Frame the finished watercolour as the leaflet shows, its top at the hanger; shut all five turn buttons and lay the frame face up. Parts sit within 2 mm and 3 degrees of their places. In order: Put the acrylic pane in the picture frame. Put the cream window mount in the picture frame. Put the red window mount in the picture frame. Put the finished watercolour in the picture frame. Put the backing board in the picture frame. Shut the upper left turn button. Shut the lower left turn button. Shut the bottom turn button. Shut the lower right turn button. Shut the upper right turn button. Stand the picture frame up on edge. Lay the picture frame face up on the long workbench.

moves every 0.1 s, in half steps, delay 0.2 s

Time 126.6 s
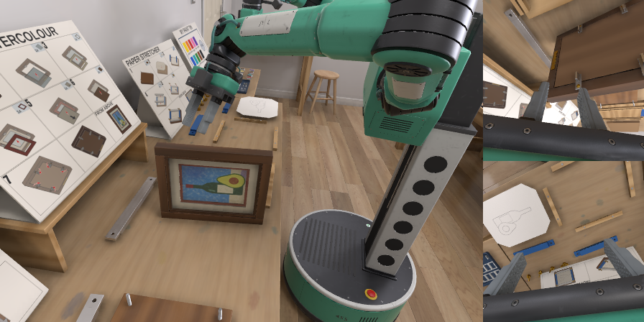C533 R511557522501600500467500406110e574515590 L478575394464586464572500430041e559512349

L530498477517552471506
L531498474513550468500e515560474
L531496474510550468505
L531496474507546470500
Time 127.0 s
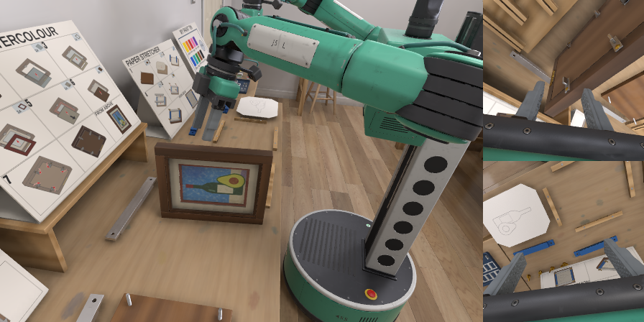C533 R511557522501600500467500406110e574515590 L483575389474596489540500408053e568529336

L531496474505544471500
L525496480502534477500
L518496484501524483500
L511496491499512491500
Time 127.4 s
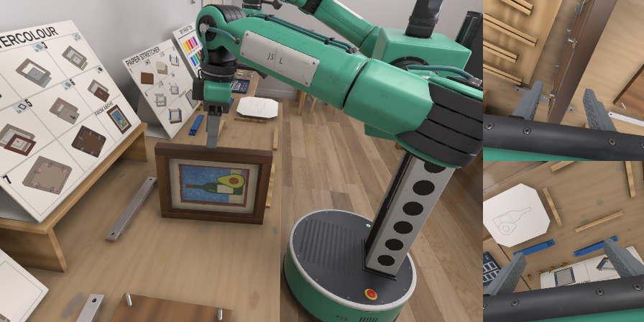C533 R511557522501600500467500406110e574515590 L489575383494600500507501400058e570537334

L506496499498504497503
hold
hold
L503498501
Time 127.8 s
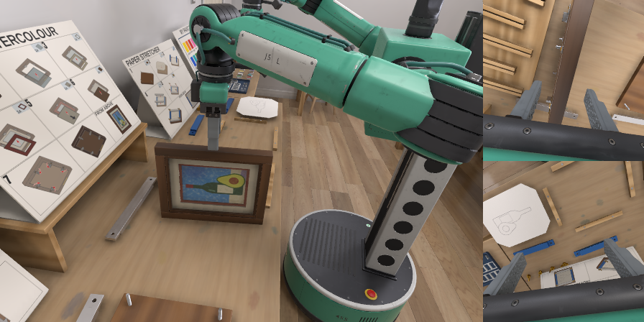C533 R511557522501600500467501406110e574515590 L490574382500600500499500400061e570536334

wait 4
L503498501
hold
hold
L503520501501502502500
L502542499501504502500
L502552499500504500500
L503544501500504500495
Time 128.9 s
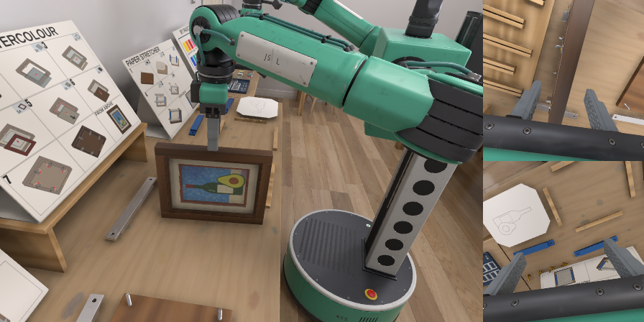C533 R511557522501600500467500406110e574515590 L490576382500600500499500400061e570536334

L503528501
L504512500
hold
hold
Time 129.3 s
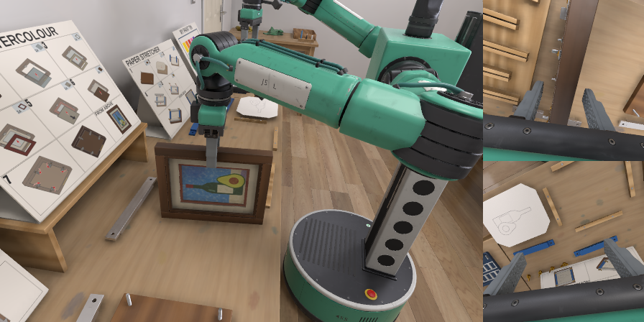C533 R511557522501600500467501406110e574515590 L490586381500600501496501400056e570541333

hold
L503496501500500500460
L503496501500500500460
L504498502500500500460
